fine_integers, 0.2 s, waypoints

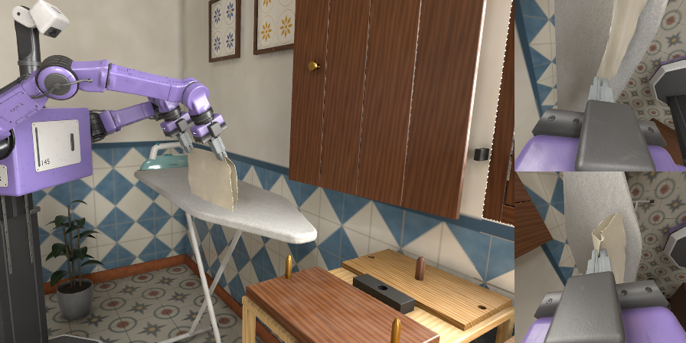R 642 82 307, 30 37 -88, -56 -68 -47, 2. L 483 208 305, 28 37 -88, -55 -69 -47, 3. Base. Camera 998 -1019 476, -21 96 -19, 98 22 2
64244,8180,30654,-25114,8947,-2238,233,48303,20847,30516,-25234,8818,-2086,254,0,0,0

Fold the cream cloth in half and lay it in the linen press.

64264,8151,30657,-25104,8970,-2244,0,48294,20791,30562,-25211,8921,-2100,0,150,-7,-1270
